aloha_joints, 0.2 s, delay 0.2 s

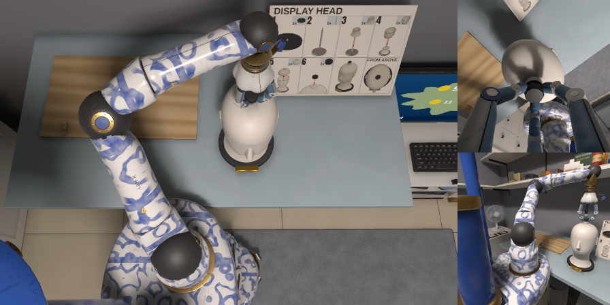R joints 145 -51 76 96 49 97 93, 433 -168 325, 0 0 -100, -95 -32 0, 27, tips 0 -21 146, 18 13 147, -17 12 147. Torso joints 572. Base. Camera -29 -116 1213, 33 0 -94, 1 -100 0
[2.531, -0.891, 1.332, 1.672, 0.862, 1.693, 1.623, 0.19, 0.000, -0.021, 0.146, 0.018, 0.013, 0.147, -0.017, 0.012, 0.147, 0.572, 0.000, 0.000, 0.000]

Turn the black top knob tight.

[2.541, -0.914, 1.314, 1.662, 0.884, 1.719, 2.326, 0.08, 0.000, -0.012, 0.143, 0.006, 0.002, 0.140, -0.003, -0.001, 0.138, 0.572, 0.000, 0.000, 0.000]
